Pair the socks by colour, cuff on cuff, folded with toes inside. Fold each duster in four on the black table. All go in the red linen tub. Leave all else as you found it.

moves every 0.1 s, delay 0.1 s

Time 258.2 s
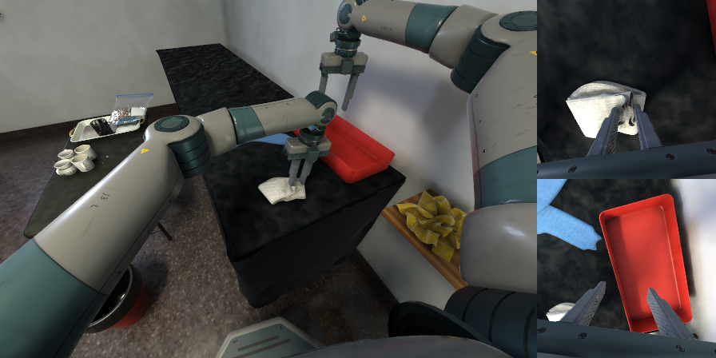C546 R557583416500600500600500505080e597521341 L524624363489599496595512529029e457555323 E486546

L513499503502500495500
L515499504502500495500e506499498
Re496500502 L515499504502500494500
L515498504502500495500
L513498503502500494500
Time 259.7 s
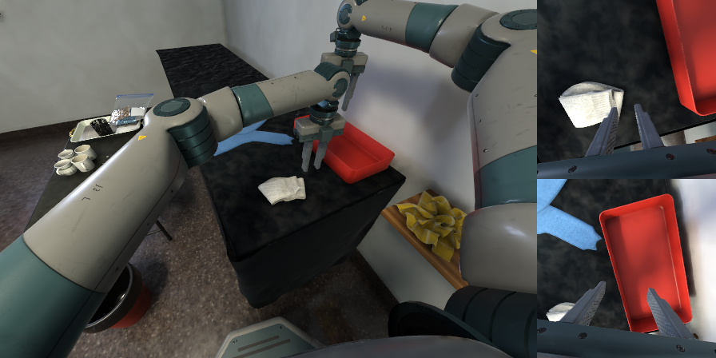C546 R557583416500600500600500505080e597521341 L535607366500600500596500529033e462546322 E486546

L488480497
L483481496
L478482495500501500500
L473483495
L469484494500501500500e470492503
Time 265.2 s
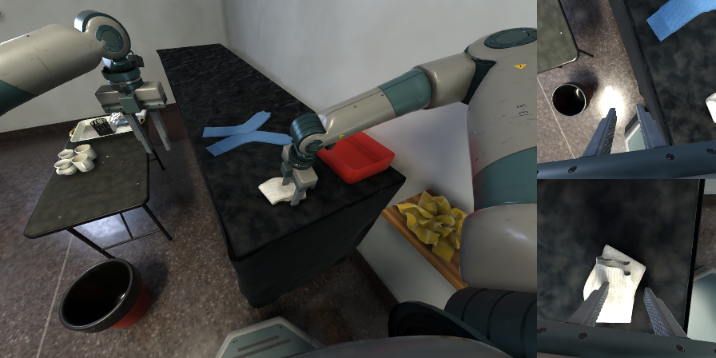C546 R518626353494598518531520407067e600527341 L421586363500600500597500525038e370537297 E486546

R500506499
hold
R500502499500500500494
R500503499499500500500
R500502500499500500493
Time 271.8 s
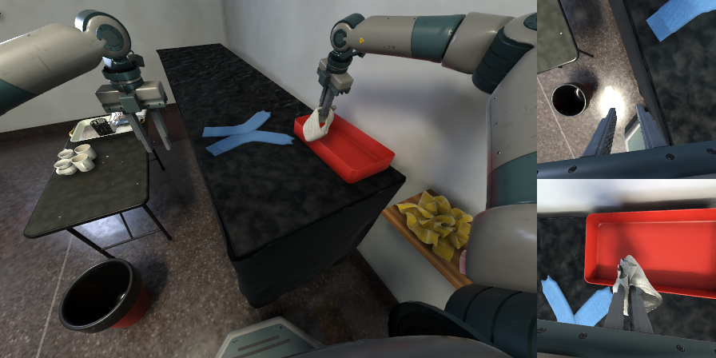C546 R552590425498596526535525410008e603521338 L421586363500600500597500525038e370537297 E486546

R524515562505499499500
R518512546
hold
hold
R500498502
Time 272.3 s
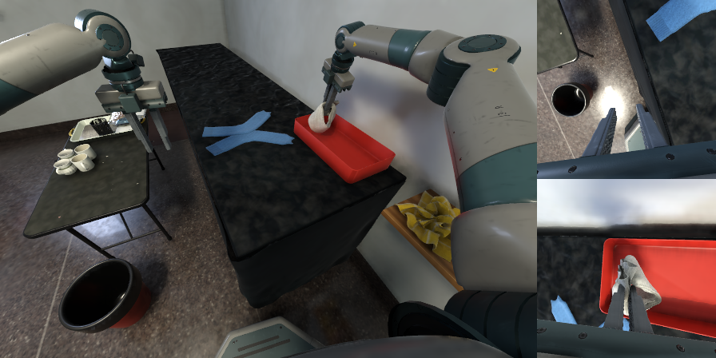C546 R561595446499595530536528411008e592529345 L421586363500600500597500525038e370537297 E486546

hold
hold
hold
hold
hold
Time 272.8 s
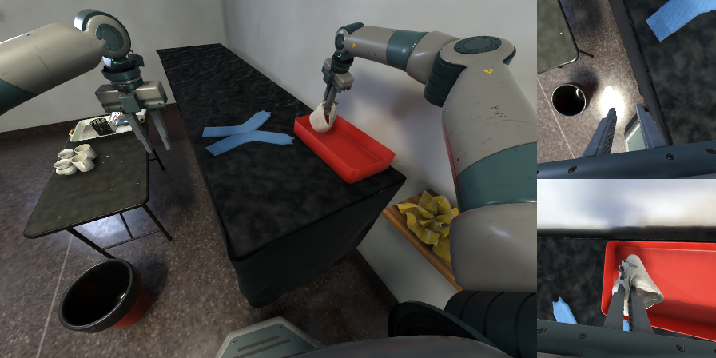C546 R561595447499595531536529411008e591530345 L421585363500600500597500525038e370537297 E486546

hold
hold
hold
hold
hold
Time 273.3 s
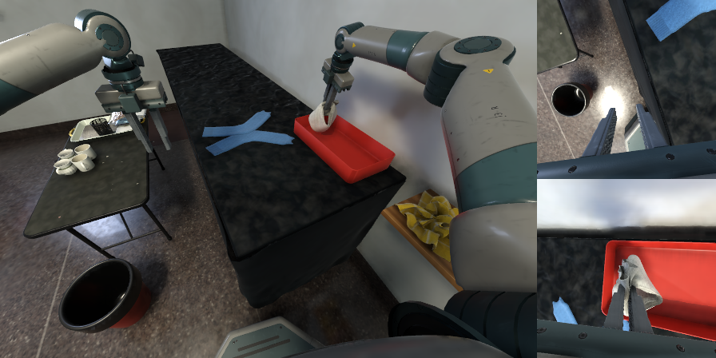C546 R561595447499595531536529411008e591530345 L421585363500600500597500525038e370537297 E486546

hold
hold
hold
hold
hold
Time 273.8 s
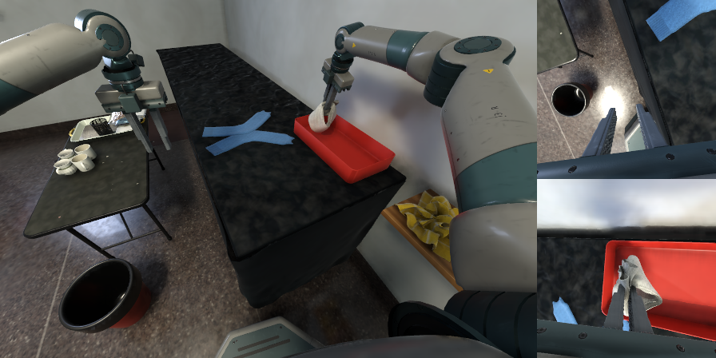C546 R561595447499595531536529411008e591530345 L421585363500600500597500525038e370537297 E486546

hold
hold
hold
hold
hold
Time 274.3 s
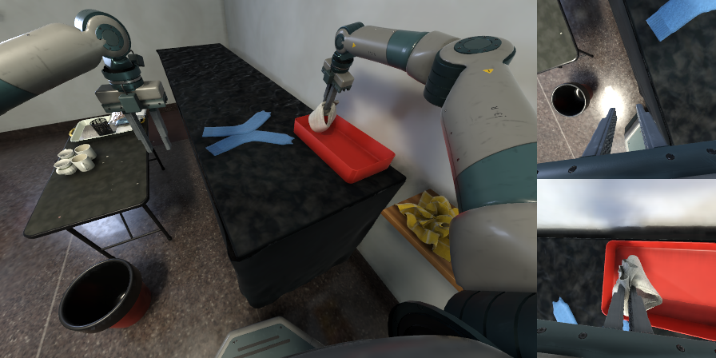C546 R561595447499595531536529411008e591530345 L421585363500600500597500525038e370537297 E486546

hold
hold
hold
hold
hold
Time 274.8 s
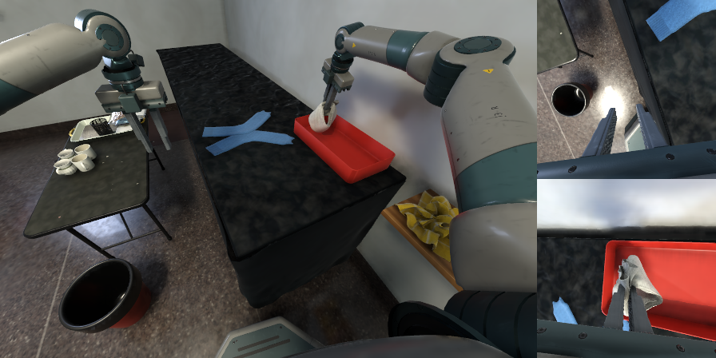C546 R561595447499595531536529411008e591530345 L421585363500600500597500525038e370537297 E486546

hold
hold
hold
hold
hold
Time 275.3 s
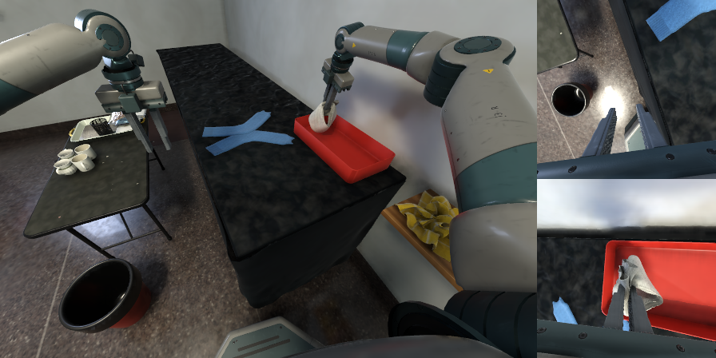C546 R561595447499595531536529411008e591530345 L421585363500600500597500525038e370537297 E486546

hold
hold
hold
hold
hold
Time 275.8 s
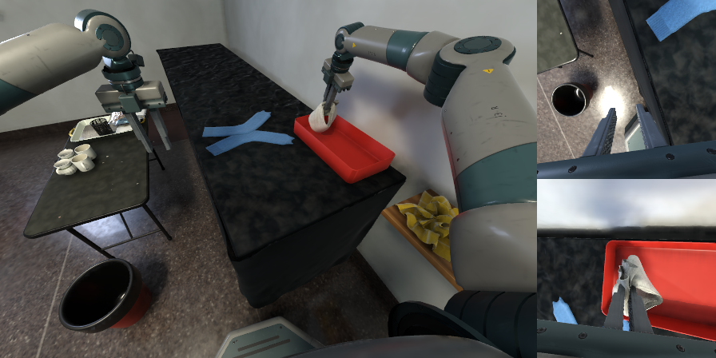C546 R561595447499595531536529411008e591530345 L421585363500600500597500525038e370537297 E486546

hold
hold
hold
hold
hold
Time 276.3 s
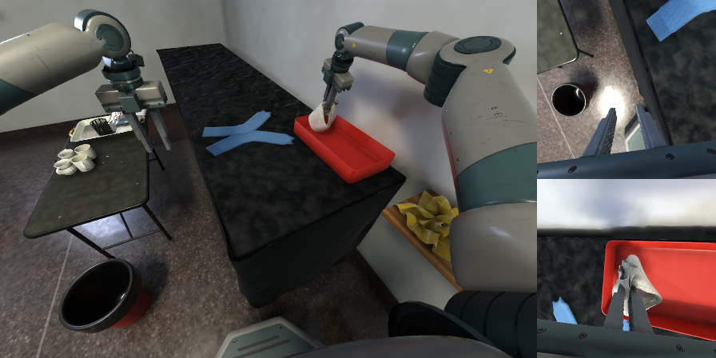C546 R561595447499595531536529411008e591530345 L421585363500600500597500525038e370537297 E486546

hold
hold
hold
R497505504
R495512509
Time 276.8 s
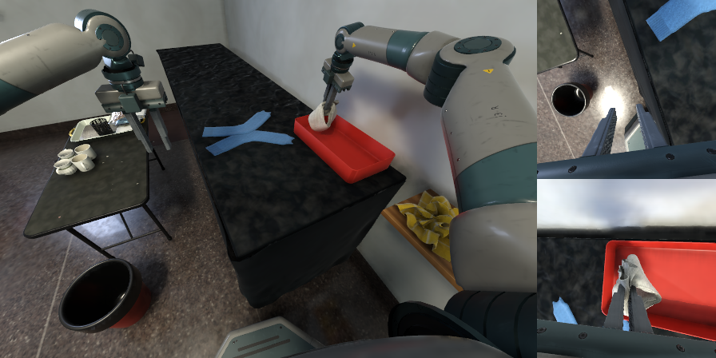C546 R561595447499595531536529411008e591530345 L421585363500600500597500525038e370537297 E486546

R493518513
R493519514501500500500
R494519512
R495518510
R497517507
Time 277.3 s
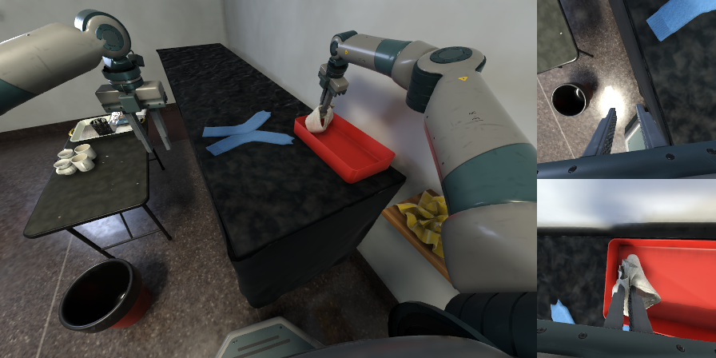C546 R559601452499595531536529411008e585535348 L421586363500600500597500525038e370537297 E486546

R498517504
R499517501499500500500
R500517498498500500500
R501515496497500500500
R502515494496501499500
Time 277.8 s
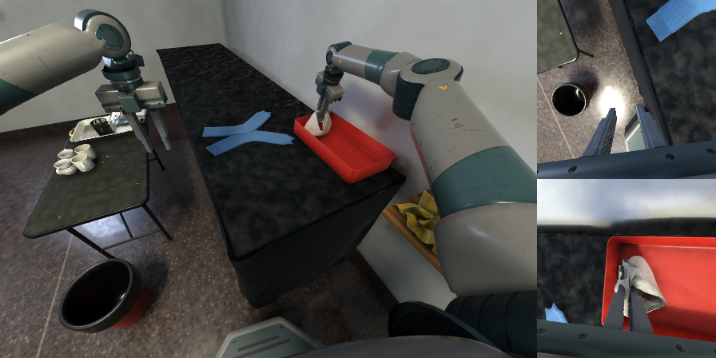C546 R558608454499595530536528411008e580540350 L421585363500600500597500525038e370537297 E486546

R502515493496501499500
R502514493495501499500
R503514493495500499500
R503514493496500499500
R503513493497500499500
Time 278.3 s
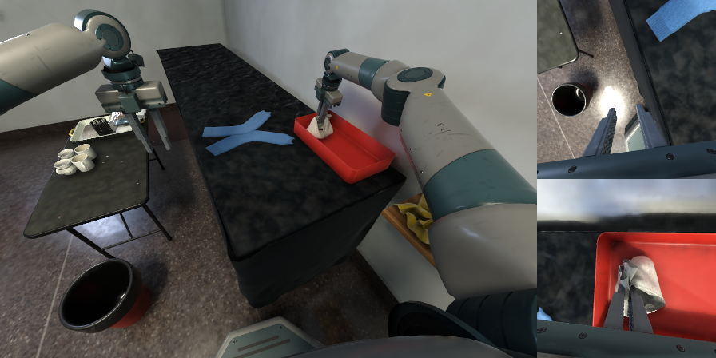C546 R559615452500597524536523409008e576544352 L421585363500600500597500525038e370537297 E486546

R503513493497501499500
R503512494
R502512494498500499500
R502511494498500499500
R502511494498500499500
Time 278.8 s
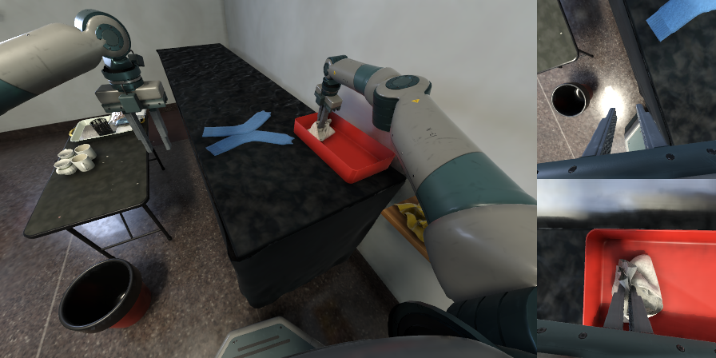C546 R560620451501598520535519408008e573548352 L421585363500600500597500525038e370537297 E486546

R503511494498500499500
R502510494498500499500
R502507495
hold
hold
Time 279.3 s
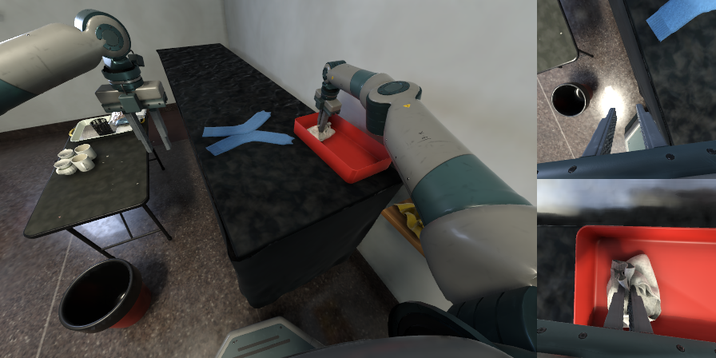C546 R561624450502598517536516408008e570551353 L421585363500600500597500525038e370537297 E486546

hold
R500500496500500500510
R501500495
R501500494
R502498492500500500508
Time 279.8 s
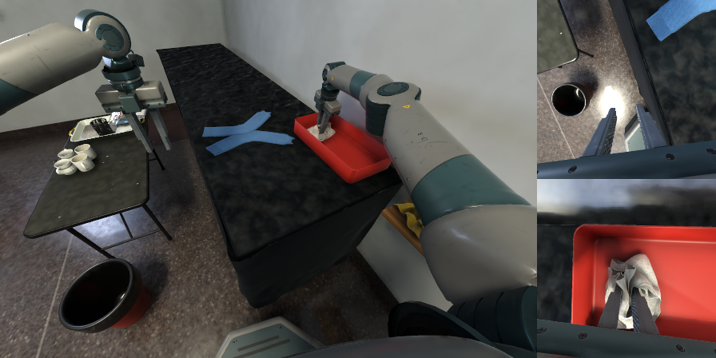C546 R561625449502599517536515408018e570551353 L421586363500600500597500525038e370537297 E486546

R502498491
R502497491500500500509
R502497491
R502497490500500500510
R502497490
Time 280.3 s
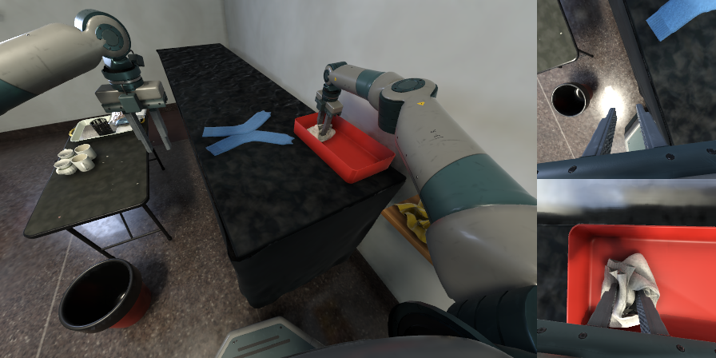C546 R562625447502599517536515408036e577549352 L421585363500600500597500525038e370537297 E486546

R503497489
R503497489499500500500
R504497487498500500500
R505498485496500500500
R506498483496500500500
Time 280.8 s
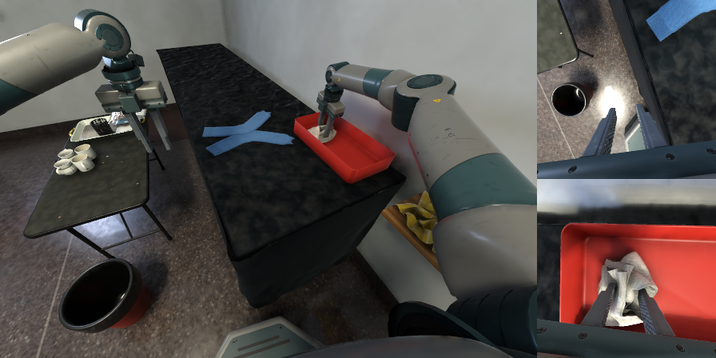C546 R563624443503599516536514408046e583546350 L421585363500600500597500525038e370537297 E486546

R507498482496500500500
R507498481496501500500e508493497
R506497481496501500500e506494499
R506496482496500500500
R506496483496500500500
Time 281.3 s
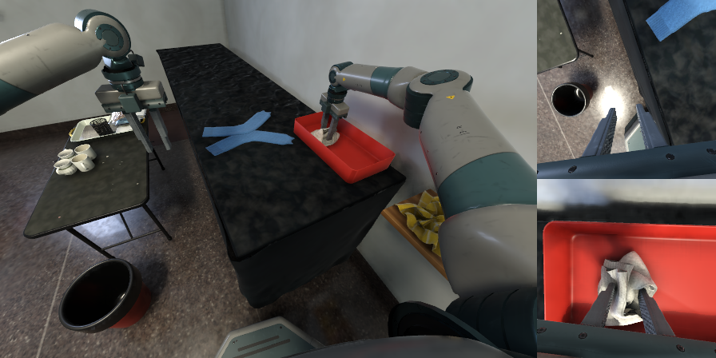C546 R566624437503599511535509407046e588544349 L421586363500600500597500525038e370537297 E486546

R505496484496500500500
R504492486
R503487487
R503479489
R502472490
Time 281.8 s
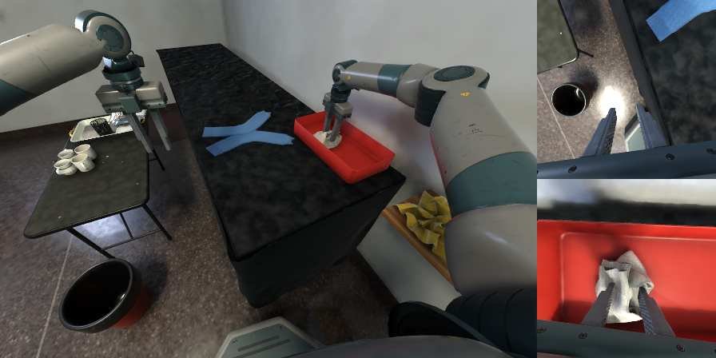C546 R568622432503600507535506406045e593541347 L421586363500600500597500525038e370537297 E486546

R502464491
R501457492
R501452493
R500451493
R500463495
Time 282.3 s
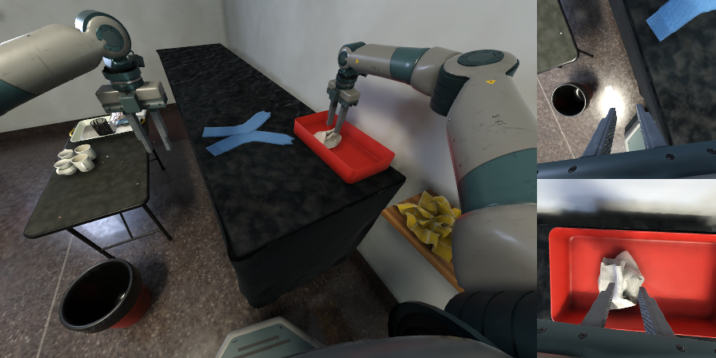C546 R568609430503600507535506407045e596534344 L421586363500600500597500525038e370537297 E486546

R500478496
hold
hold
hold
hold
R495494487499494499500
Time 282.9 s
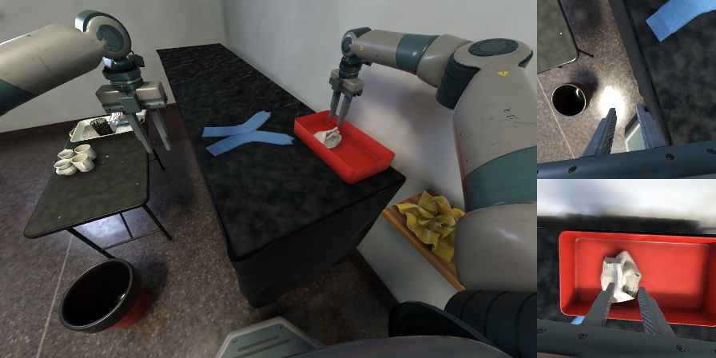C546 R569600429503600507535505406045e597530343 L421586363500600500597500525038e370537297 E486546

R489489476499487499497
R485485466499482500500
R484483461498480500497
R483484460498479500500
R483484460498479500500e516490489
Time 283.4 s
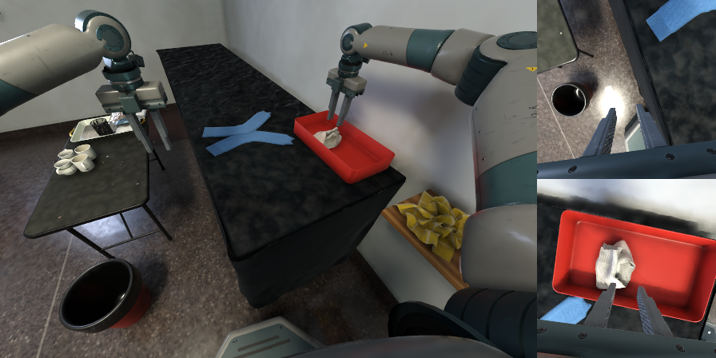C546 R564596419502600506551504414041e603527340 L421586363500600500597500525038e370537297 E486546

R482484460498479500500e514489489
R482483460497479500500
R483483459497479500497
R483483459497479500500
R482483460498479500500
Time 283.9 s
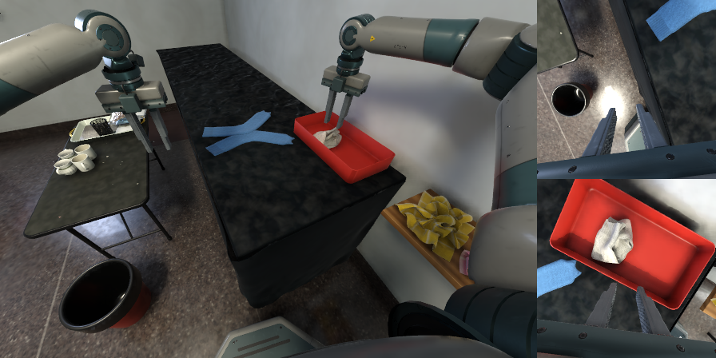C546 R558590404501600504573502432038e610523335 L421586363500600500597500525038e370537298 E486546

R482483460498479500500
R483484460497479500500
R483484460497479500500
R483484460497479500497e504492494
R484485462498480500500e503492495
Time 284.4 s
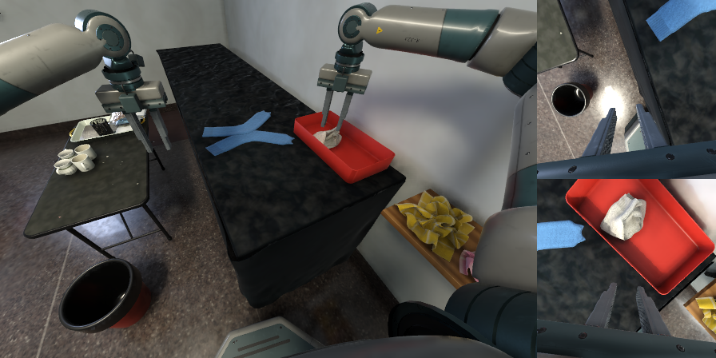C546 R551584389501600502589500455038e614520331 L421586363500600500597500525038e370537298 E486546

R488488471498485500500e501493497
hold
hold
hold
hold
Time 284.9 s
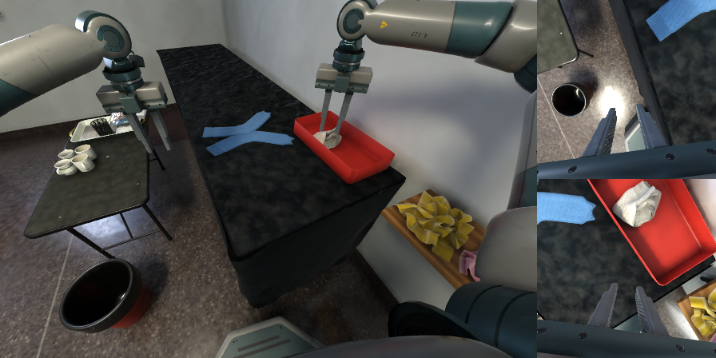C546 R547581381500600500595500470035e615518330 L421586363500600500597500525038e370537298 E486546

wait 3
R499499499 L499499499
R497499500 L498499498 B500500499
R496499500500499500500 L496499497 B500500497
R494499501 L494499496500499500500 B500501495
R492499502500498500500 L493499495 B499501493
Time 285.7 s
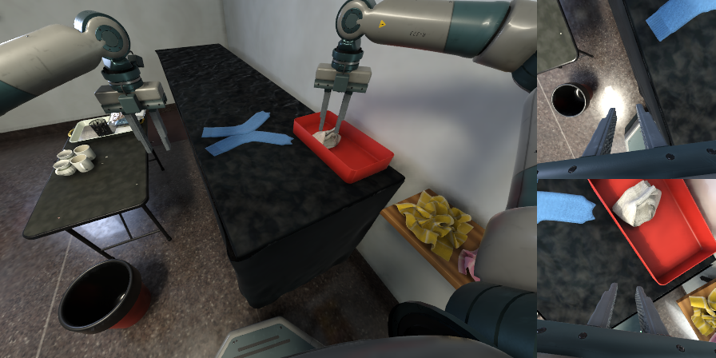C546 R547581381500600500595500470035e615518330 L421586363500600500597500525038e370537297 E486546

R489499503 L491499494500498500500 B499501492
R487498504501498500500 L489499493500497500500 B499501491
R486499504501497500500 L488499493 B499502490
R483499506500497500500 L485500492500497500500e491499491 B499502488
R481499506500496500500 L484499490500496500500 B499502486
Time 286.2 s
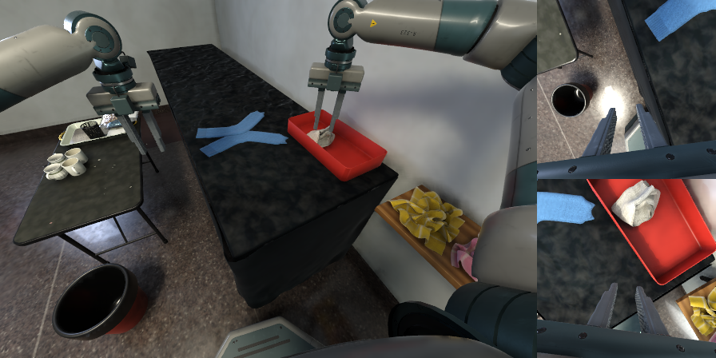C546 R542581383500600500596500473035e611517332 L417586361500600500596500527038e367537295 E486546

R479499506500496500500 L482499489500496500500 B499502485
R477499506500496500500 L482499488500496500500 B498503483
R475499507500495500500 L480499487500496500500 B498503482
R473499507501495500500 L479499486500495500500 B498503481
R472499508501495501500 L477499485500494500500 B498502481
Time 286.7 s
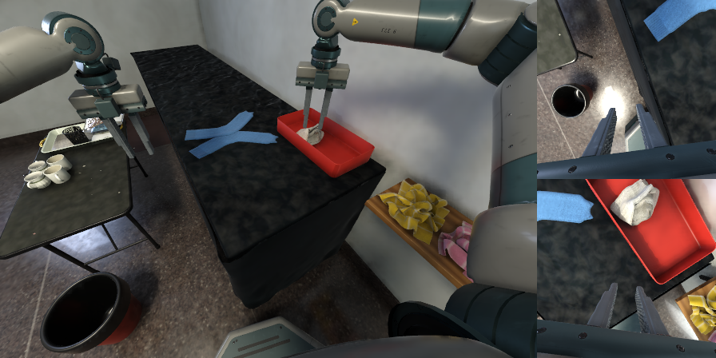C546 R534581386501600500598499479035e603517337 L410586357500600500595500532038e362537289 E486546

R470499508501495501500e471497512 L477500484500494500500 B498503479
R469499508500494501500 L476499482500494500500 B498503478
R467499507500494500500 L475499481500494500500 B498503477
R465499506500493500500 L474499480500494500500 B498503477
R465499506500494500500 L474499480500494500500 B498504476
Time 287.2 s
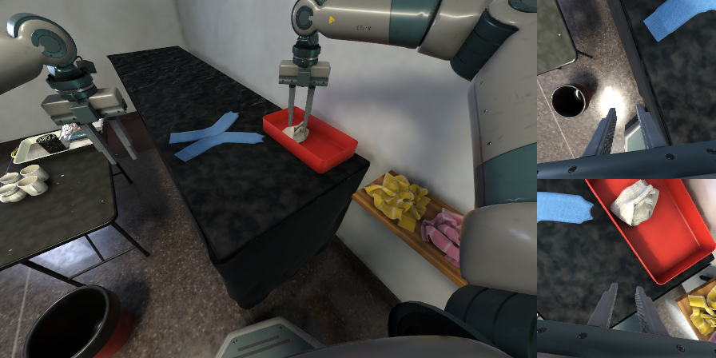C546 R524581389500600500599500485035e594516341 L402586352500600500592500539038e356538283 E486546

R464499506501493500500 L474499479500494500500 B498504476
R463499506501494500500 L473499478500493500500 B498504475
R462499505501493500500 L474499477500493500500e484500474 B498504475
R462499504500493500500 L475499476500493500500 B498504474
R462499504500493501500 L474499475500493500500 B498503474
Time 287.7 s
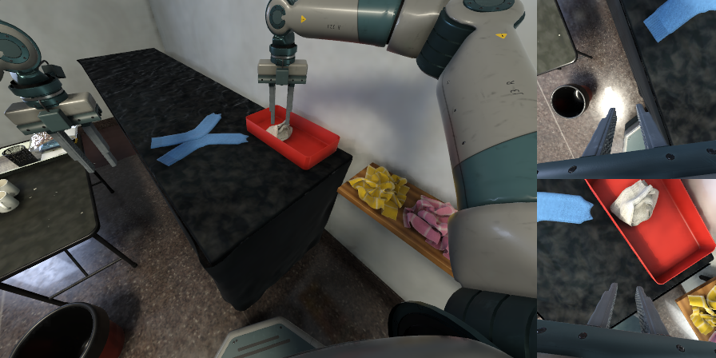C546 R508581392501600500600499495035e580516346 L390586343500600500588500548038e349539272 E486546

R462499503500493501500 L475499475500493500500 B497503474
R462499503501493501500e461502506 L475499475499493500500 B497504475
R462499501501493500500e460501504 L476498474500493500500 B498504475
R461499500501493500500e460501503 L476499474500493500500 B498504475
R462500501500493500500e459504503 L477499474500493500500 B498504475
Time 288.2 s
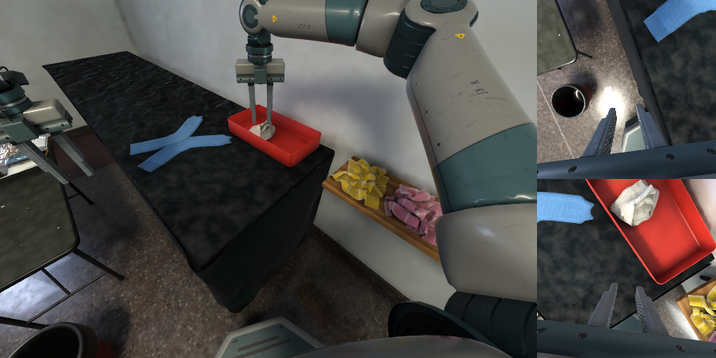C546 R493581394500600500600500505035e565516348 L380586334500600500583500556038e343540260 E486546

R464500500500493500500e461505502 L479499474499493500500 B498504475
R464499499500494501500e461504501 L480498474499494500500 B498503476
R465499498501494501500e463503500 L481499475500494500500 B498503476
R466499498501494501500 L482499474500494500500 B498503477
R468499497501494500500 L483499475500494500500 B498503478
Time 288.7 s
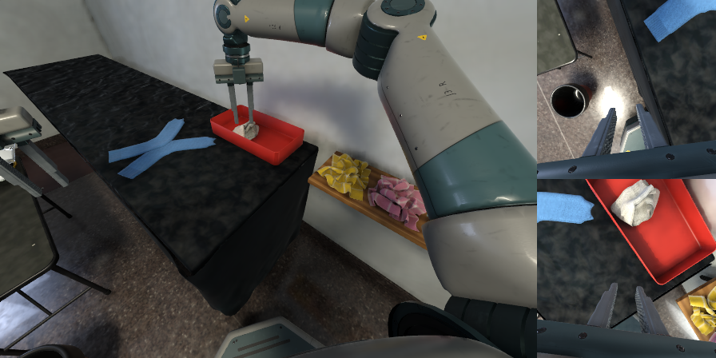C546 R480581394500600500599500512035e552517348 L372586325500600500578500562038e339541250 E486546

R469499497500494500500 L483499476500494500500 B498503480
R471499496500494500500 L485498477500494500500 B498503480
R472499496500495500500 L486498478500495500500 B498503481
R474500496500495500500 L488498479499495500500 B498503482
R476499496500496500500 L489499480500496500500 B498503484
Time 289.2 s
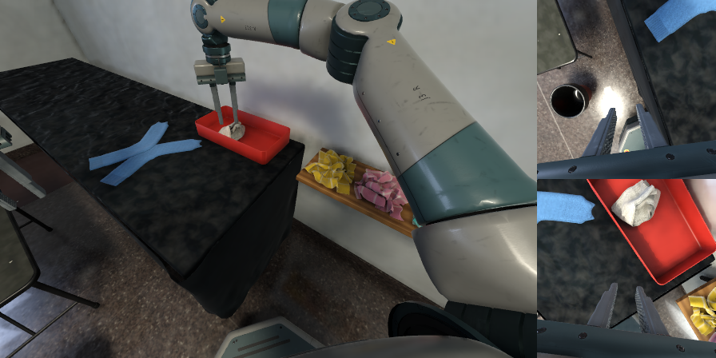C546 R466581393500600500598500521035e539518348 L365586315500600501573499569038e336543239 E486546

R478499496501496500500 L490499481500496500500 B499502485
R480499496501496501500 L490499483500496500500 B499502487
R482499496501496501500 L492498485500496501500 B499502488
R484499496 L493499486 B499501489
R486499495500497500500 L494498487500497500500 B499501490
